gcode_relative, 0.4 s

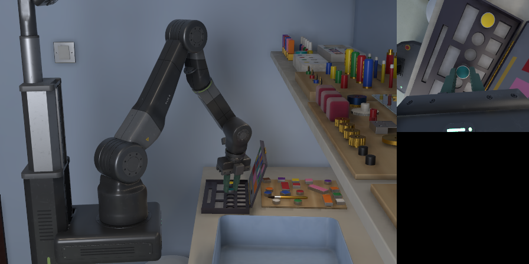R 419 277 41, -8 21 -97, 93 38 0, 26. Base. Camera 182 -1568 731, 7 97 -25, 100 -7 -2

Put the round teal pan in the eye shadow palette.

G91 G1 X0.9 Y-0.1 Z-10.9 A0.0 B0.0 C0.0 S0.3
